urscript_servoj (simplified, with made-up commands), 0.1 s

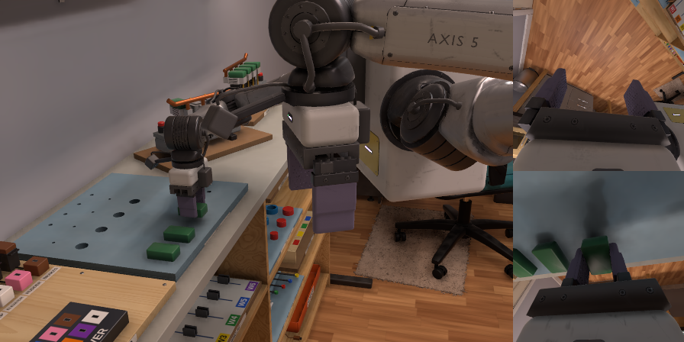R joints 57 46 -69 125 -111 100 100, 406 -184 954, 0 0 -100, -46 -89 0, 34. L joints 31 113 -10 128 120 -95 30, 284 440 1239, 0 0 -100, 0 -100 0, 94. Torso joints 531. Base. Camera 417 943 1476, -13 -92 -37, -99 16 -5
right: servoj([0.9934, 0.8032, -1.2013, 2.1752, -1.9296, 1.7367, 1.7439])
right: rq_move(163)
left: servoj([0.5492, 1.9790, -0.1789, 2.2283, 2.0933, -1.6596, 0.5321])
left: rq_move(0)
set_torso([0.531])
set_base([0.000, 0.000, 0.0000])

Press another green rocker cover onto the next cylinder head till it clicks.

right: servoj([0.9952, 0.9091, -1.1563, 2.2096, -1.8801, 1.7286, 1.7193])
right: rq_move(255)
set_base([0.000, 0.000, -0.0001])
